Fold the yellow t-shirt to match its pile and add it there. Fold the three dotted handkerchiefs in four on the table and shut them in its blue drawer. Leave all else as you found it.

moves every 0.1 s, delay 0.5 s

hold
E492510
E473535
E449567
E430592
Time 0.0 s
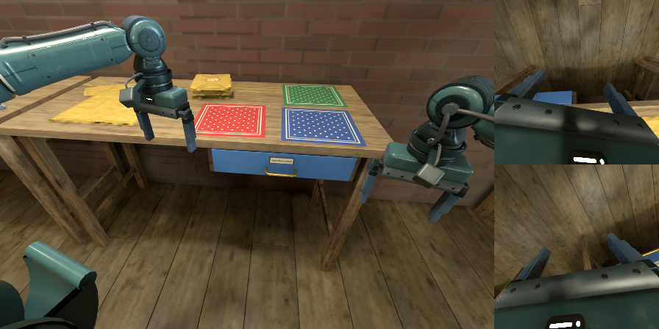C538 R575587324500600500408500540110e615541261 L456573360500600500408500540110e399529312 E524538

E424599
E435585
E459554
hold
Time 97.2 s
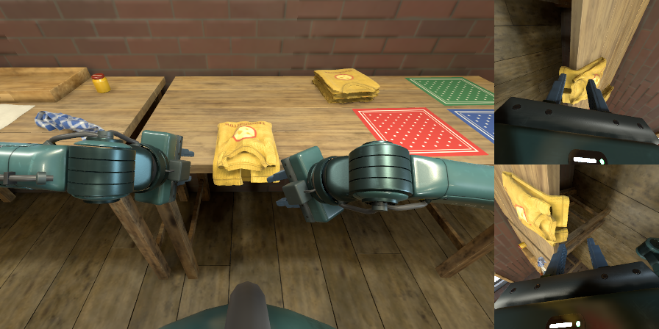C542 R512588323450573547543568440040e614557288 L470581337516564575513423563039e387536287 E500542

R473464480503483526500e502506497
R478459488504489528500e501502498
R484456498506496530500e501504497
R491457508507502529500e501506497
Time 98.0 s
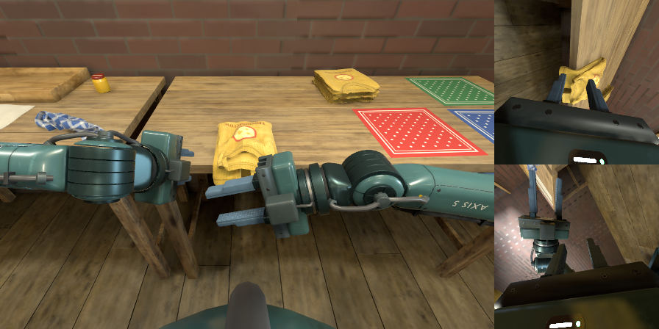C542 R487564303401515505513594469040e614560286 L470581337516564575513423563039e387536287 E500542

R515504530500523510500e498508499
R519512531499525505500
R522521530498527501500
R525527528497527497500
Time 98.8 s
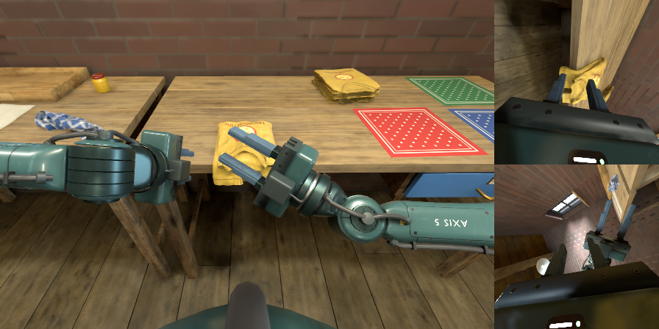C542 R495558326421476556463592486040e613566285 L470581337516564575513423563039e387536287 E500542

R528535507494518486500e498504500
R527532503494516485500e498504500
R524528500494514486500e498504500
R521524499494511488500e498503500
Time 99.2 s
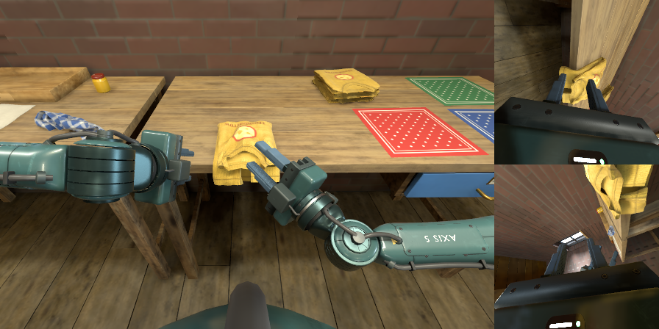C542 R508574335445490583472596493040e612569285 L470581337516564575513423563039e387536287 E500542

R518520498495509490500e499503500
R514515498497507492500e499503500
R509510498498504494500e499501500
R505506499498502497500
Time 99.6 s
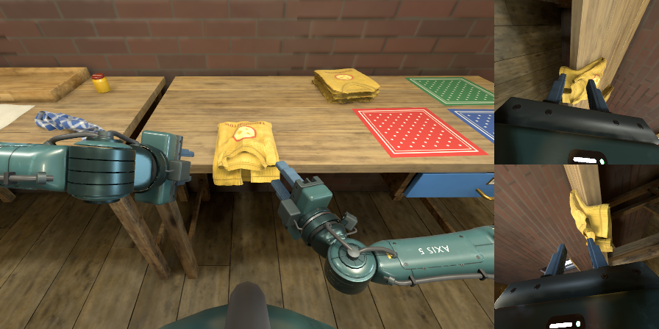C542 R520588337467508594491599489040e612571284 L470581337516564575513423563039e387536287 E500542

R502502500499501499500
hold
hold
R497502500500500500510 L503508500505500499510
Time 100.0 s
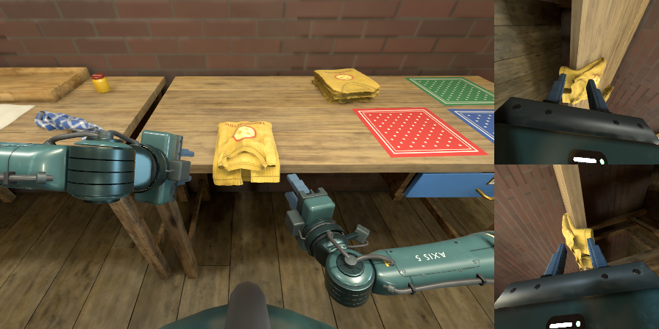C542 R526595336479516596503599484040e611571284 L470581337516564575513423563039e387536287 E500542

R495505499501500500520 L507515499510500498520
R494506500 L509517499512500497500
R494505500501500501520 L509516499512500497521
R495505500 L509517499512500497500
R495506500500500500512 L509517499512500497513e510522508
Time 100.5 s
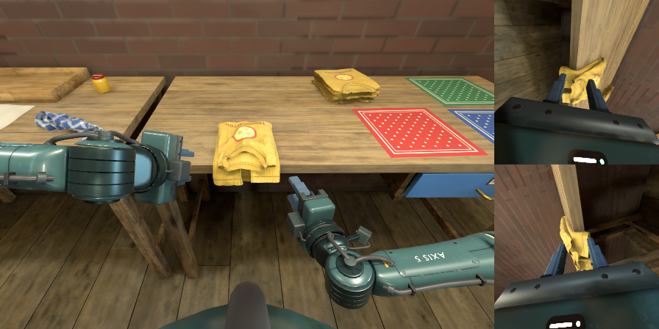C542 R526596336480517596504598483040e611572285 L470581337516563576513423562039e388537287 E500542

R494506500501500500500 L508516499512500497500
R494505499501500500511 L508516499512500498511
R494505499 L509516499511500498500
R494506500501500500511 L509516500511500497511
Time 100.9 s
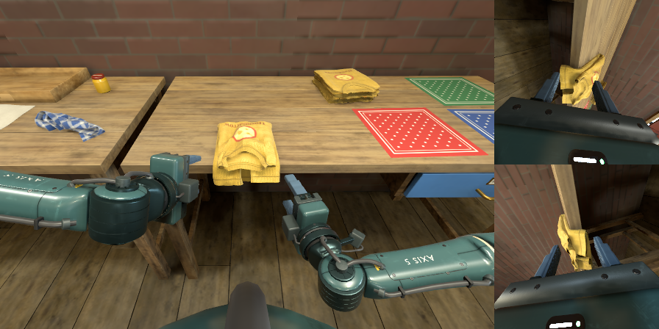C542 R524599336480516597503599484070e608575286 L474589337518548586510412547070e391548291 E500542

R495506500 L508517500512500497500
R495505500 L508516499511500498500
L505509499507500499500
hold
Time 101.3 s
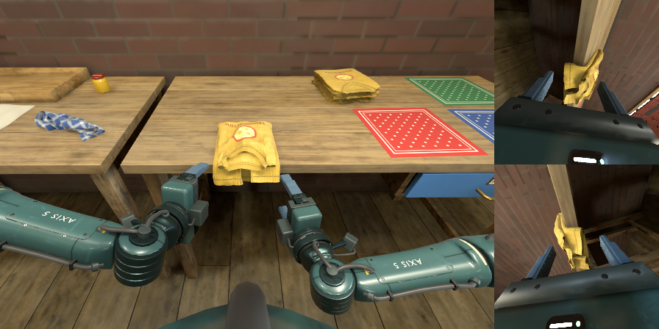C542 R521601336480515597503599485090e605577287 L478596336520531593507405531090e396559293 E500542

R500500500 L500500500
hold
R500500500501500501500 L500500500501500500500
R498502502507499502500 L502501501506500498500
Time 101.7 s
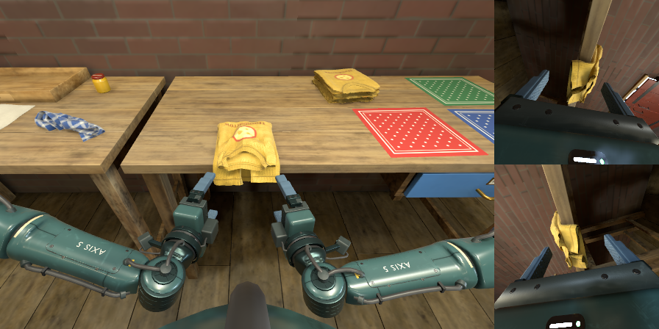C542 R519603336480514597503599486100e603579287 L481603336521515597503401515100e401568294 E500542

R495503503512499502500 L505503502512501497500e510511502
R494503502514499503500 L506504503514501497500e513512503
R494503503515499504500 L505503504515501496500
R495502503515499504500e488509502 L505502504515501496500
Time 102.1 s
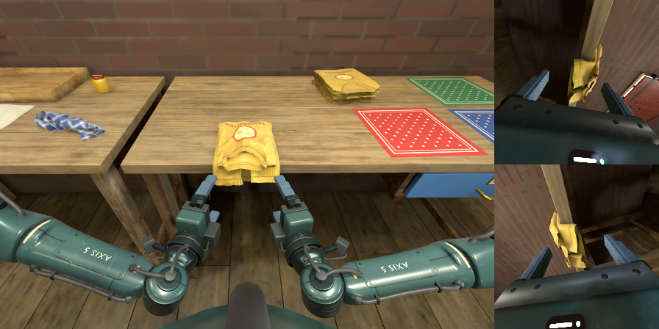C542 R519603336479512597502599488100e603579287 L482603336521512597503401511100e401568294 E500542

R496501504515499503500 L504501504515501497500e510517497
R497500505515499503500 L503501505515501497500e507519493
R497501504515499503500 L502501505514501496500e509517494
R498500505515499504500 L502500506514500496500e509516495
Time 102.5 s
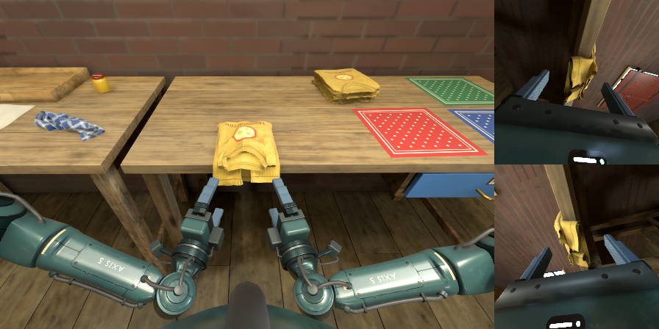C542 R516605337478489597497599510100e599584286 L484605337522489597497401489100e406574295 E500542

R499501505514499504500 L502500506515500497500e509516494
R500500506513499503500 L500499506513501497500e509512496
R500498507511500502500 L499498507511501497500
R501496508510500502500 L499496508510500497500
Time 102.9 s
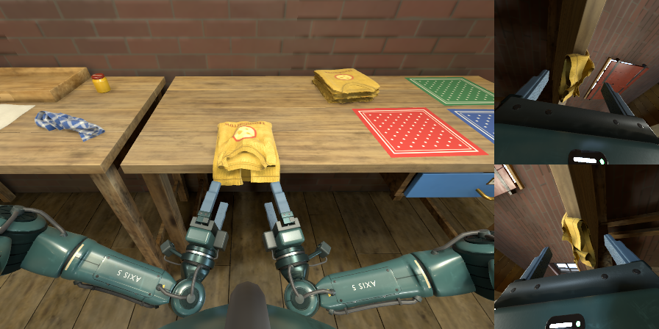C542 R515605339478469592493595530100e594588287 L485605339522469592492405470100e410581293 E500542

R501494508510500502500 L499495509509499498500
R501493508510500503500 L499494508510500498500e508506500
R501493508509500503500 L499493508509500497500e506508497
R500493507506500501500 L499493507506500498500e504505498
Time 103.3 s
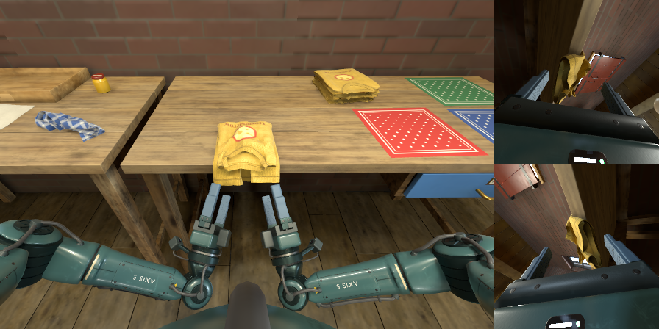C542 R515605342479450584488586549100e588591288 L486605342521449584487414451100e415587291 E500542

R500493506504500501500 L500493506504500499500
R501493505 L500493504
R500492503501501500500 L500492503501500500500
R500491501 L499491502
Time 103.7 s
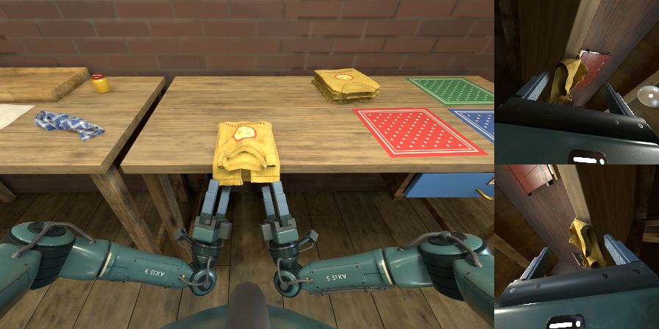C542 R515601346481436574484577562100e584592290 L485601346519436575484423438100e418589291 E500542

R500491500 L500490501
R501490500499500500500 L500489500499500500500
R500489500498500500500 L500489499498500500500
R500488499 L500485499
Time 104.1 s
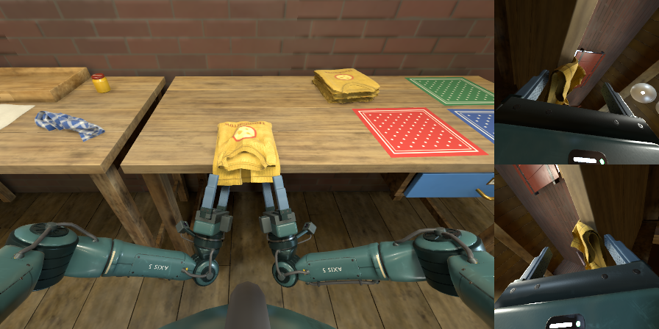C542 R515599347482434573484575564100e583590291 L485599347518434573484425436100e418588292 E500542

R500486499500499500500 L500483499501500500500
R500487499501500500500 L501484500
hold
hold
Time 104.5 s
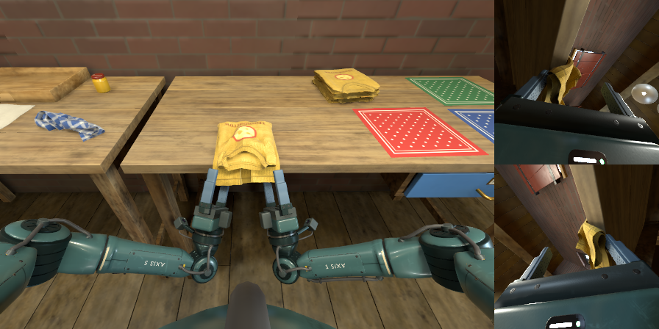C542 R516595347482435574485576563100e586588291 L485595347519436575484423438101e416586292 E500542

hold
hold
hold
R500501501
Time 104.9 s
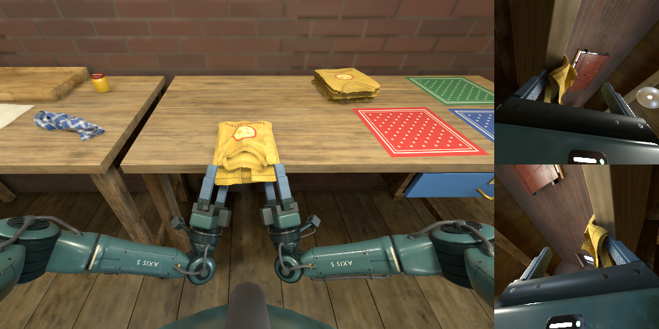C542 R516590347482436575485577562100e588587292 L485591347519437576484422439100e413585292 E500542

R500502501
hold
hold
hold
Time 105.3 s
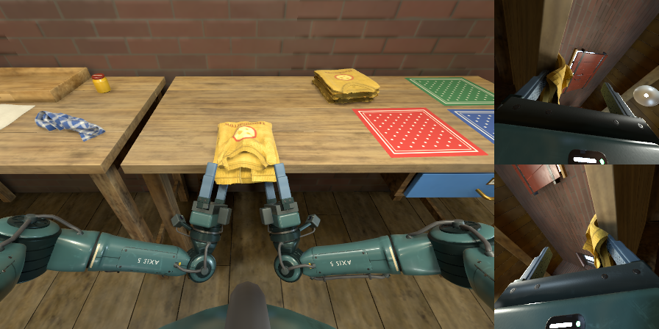C542 R516591347482436574485576563100e588587292 L485591347519437575484423439100e414585292 E500542

R500499500496500499500 L501496501498500501500
R499496498492500498496e510492501 L501494500494500502495
R499494499490500498500e511490502 L501495499492500502500
R499496501490500497493 L501497500491500502494
R499496504490500497500 L502497503490501503500e492489502
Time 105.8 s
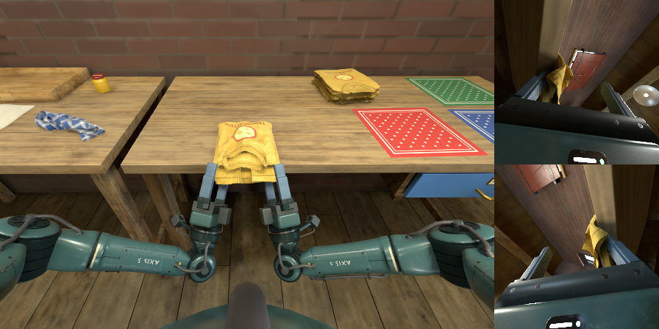C542 R516591347482435574485576563099e588587292 L485591347519437575484423439100e414585292 E500542

R499497506490500498496 L501497505490501503495
R499497507491500498500 L501498506491500502500
R499497507491500498494 L501498507491500503495
R499498507490500498500 L501498507490500503500
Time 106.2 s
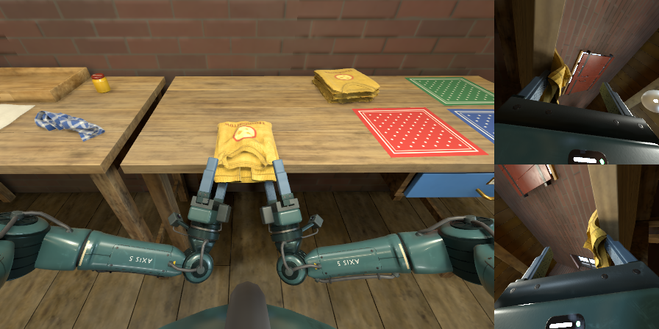C542 R515589347480447582488585552090e592583292 L485589347520447582487415448090e409581292 E500542

R499499506490500497496 L501499506490500502495
R499499506490500497500 L501500505490500503500
R499500506489500498494 L501500505489500503495
R499500505489500497500 L502500505489500503500
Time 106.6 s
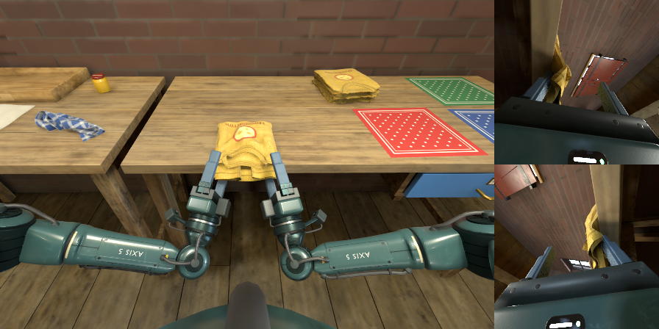C542 R514588350478460589490592539080e595580292 L486588350522460589490408461080e406577293 E500542

R499500504489500497495e504488504 L502500505489500503495
R499500505489500498500 L501500504489500502500
R499500505489500497495 L500500504489500502495e497487504
R500500505489500497500 L501500504489501503500
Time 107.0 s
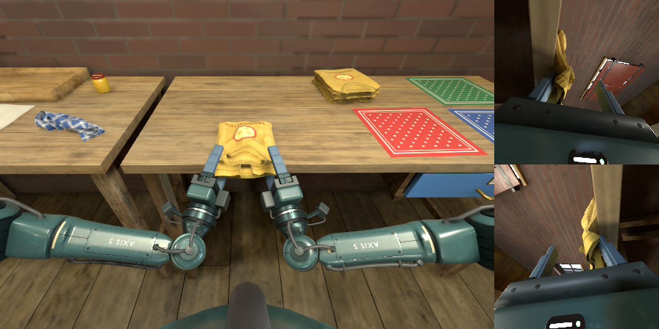C542 R514588352477478595495598521070e598577293 L486587353524478595495402479070e404574293 E500542

R500500504490500498500 L501500504490501503500
R500500502494500499500 L500500503494500502500
L500500501
hold
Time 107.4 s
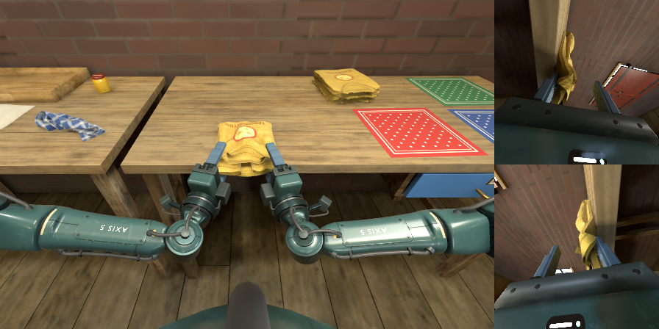C542 R513587355476496597499600504060e599572294 L487587354524496597499400496060e402569294 E500542

hold
hold
hold
hold
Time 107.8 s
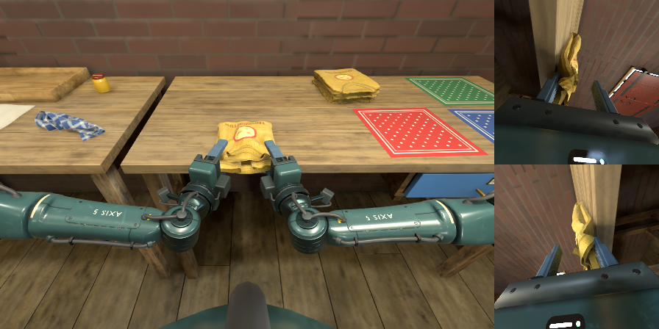C542 R513587355476503597501600497060e600570295 L487587355525504597501400504060e401566295 E500542

R500499501
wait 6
R500498501499500499500 L500498502499499500500
R501497502498501499500 L501497503498499500500
R501497503498501500500 L501497503498499501500
R500498504498501500500 L501498503498499501500
R500499505498501499500 L501498504498499500500
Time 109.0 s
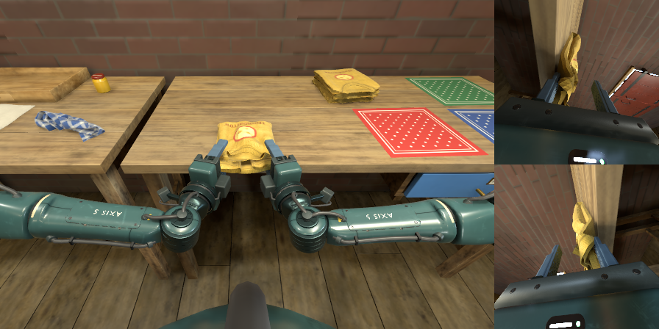C542 R513587356476503597500600497060e600570295 L487587355525504597501400503060e401566295 E500542

R500499505498501499500 L500499505
R501500506498501500500 L500500506498500500500
R501501506498501500500 L500500507498499501500
R500500507 L500500507499499501500
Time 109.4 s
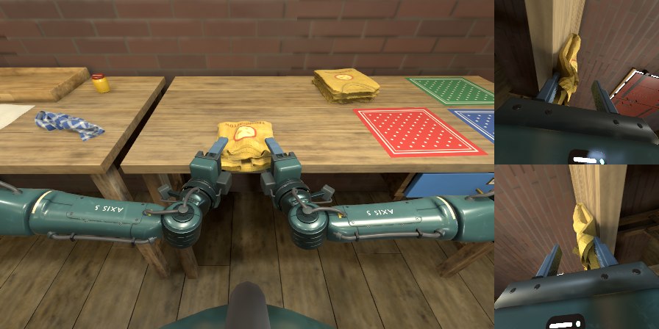C542 R514586357477506597501600494060e600569296 L487586357523506597502400506060e402565296 E500542

R500500508498500499500 L500501507498500500500
R500501508 L500501508498500500500
R500501507499501500500 L500501508
R500501505499501500500
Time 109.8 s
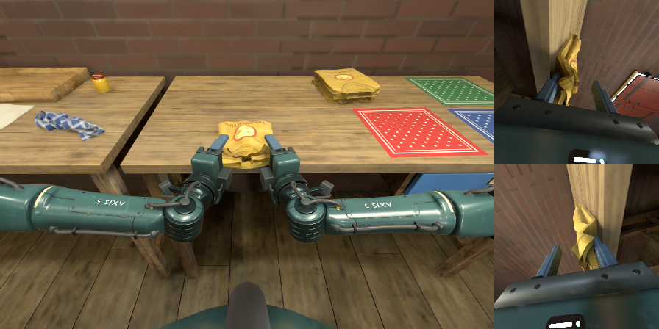C542 R514586359478509597502600491060e599568296 L487586359522509597502400509060e403564297 E500542

L500500501499499500500
hold
L500500500500500500500
hold
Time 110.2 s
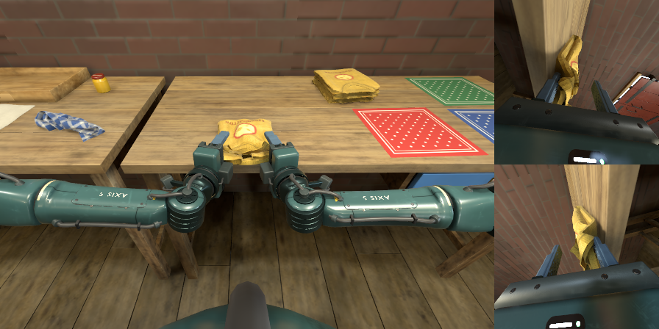C542 R514586363479512597502599489060e598567297 L487586363521512597502401511060e403563297 E500542

hold
hold
hold
hold
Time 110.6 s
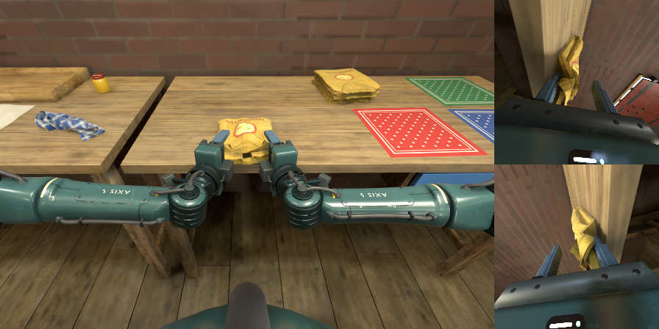C542 R514586363479512597503599488060e598567297 L488586363521512597502401512060e404563298 E500542

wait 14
L500501501497500501494
L500503501494500502487
L501503501494500502500
L500503501494500501489
L500504501493500501500
L500504501494500501493
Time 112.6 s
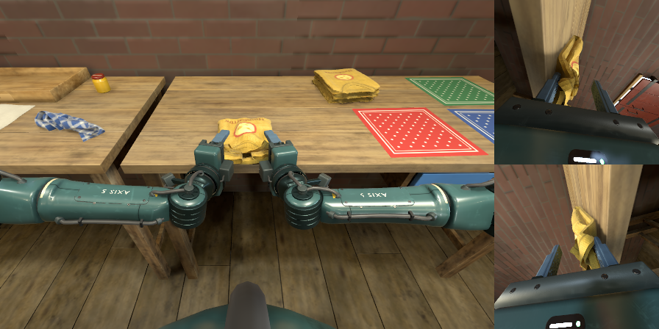C542 R514586363479512597502599488060e598567297 L487587363521513597502401513060e404563298 E500542

L500503500496500501500
L500503499497500501493e500494502
Re500495502 L500504499498500501500
L500504499498500500494
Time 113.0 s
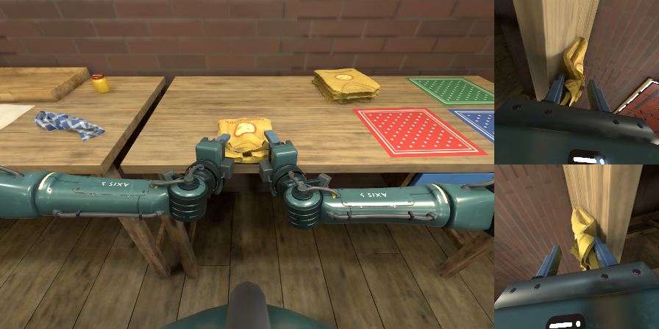C542 R514586363479512597502599488060e598567297 L487588364520523595505403522040e404561298 E500542

L499504499498500500500
L499504499498500501493
L500504499
L500503499499500500495
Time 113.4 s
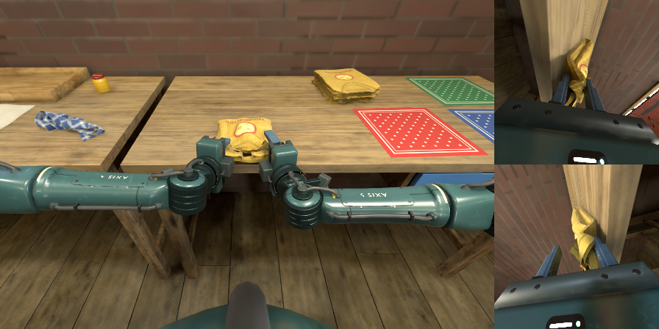C542 R514586363479512597502599488060e598566298 L488589364520529594506404528026e404559299 E500542

L500504499498500500500
L500504499498500500500
L500503499
L500503499
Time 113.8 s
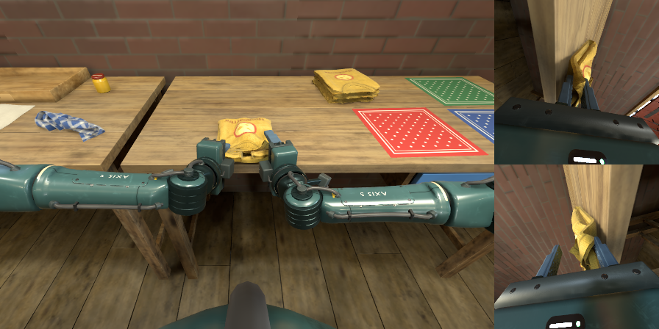C542 R514586363479512597502599488060e598566298 L487591363520532593507405531013e404559299 E500542

hold
hold
hold
R500500503
